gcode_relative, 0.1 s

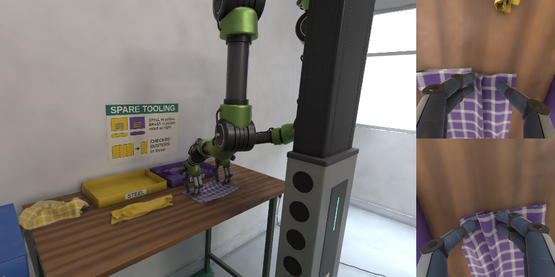R 429 -108 861, 0 0 -100, -100 0 0, 34, tips 0 -26 145, 12 25 146, -12 25 146. L 416 102 860, 0 0 -100, 100 0 0, 35, tips 0 26 146, 12 -25 146, -12 -26 146. Base. Camera -430 777 1344, 73 -66 -21, -66 -75 4

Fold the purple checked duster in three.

T1 G91 G1 X1.8 Y0.0 Z2.3 A-0.2 B-0.1 C-0.8 S34.6
T2 G91 G1 X1.6 Y0.0 Z2.4 A0.0 B0.0 C0.7 S34.8
